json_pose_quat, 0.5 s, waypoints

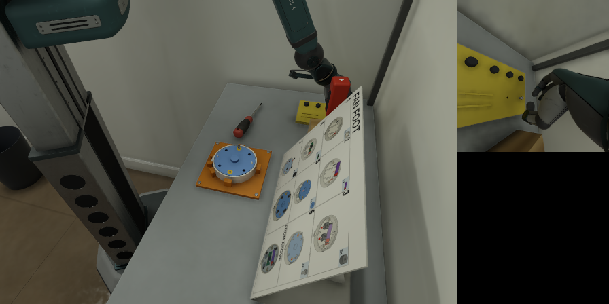R 716 -55 57, 13 -33 -94, 94 35 1, 8, tips 17 31 106, 18 63 108, 7 43 74. Base. Camera 248 -704 632, 11 69 -71, 98 -21 -5
{"arm": {"position": [0.716, -0.055, 0.057], "rotation": [0.150, 0.560, 0.809, -0.100], "gripper": 0.008, "thumb": [0.017, 0.031, 0.106], "index": [0.018, 0.063, 0.108], "middle": [0.007, 0.043, 0.074]}, "base": [0.000, 0.000, 0.000]}

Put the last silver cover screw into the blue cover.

{"arm": {"position": [0.738, -0.056, 0.034], "rotation": [0.147, 0.562, 0.807, -0.101], "gripper": 0.007, "thumb": [0.018, 0.031, 0.106], "index": [0.017, 0.063, 0.108]}}
